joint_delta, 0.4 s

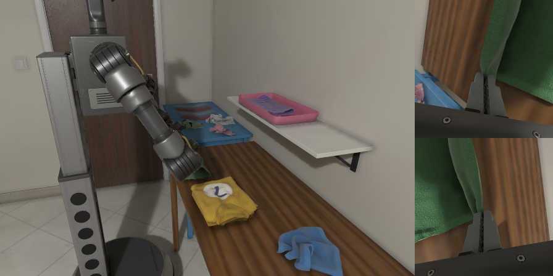R joints 31 26 -98 112 49 -67 -42, 432 -64 101, 67 23 -70, 73 -3 69, 3. L joints 48 40 -116 117 34 -61 -15, 439 162 101, 66 -23 -71, -73 3 -68, 4. Torso joints 863. Base. Camera 27 -1169 699, 35 86 -38, 93 -37 1

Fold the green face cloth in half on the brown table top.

R483513630460243521649501 L542495541447301532670500 B500500500
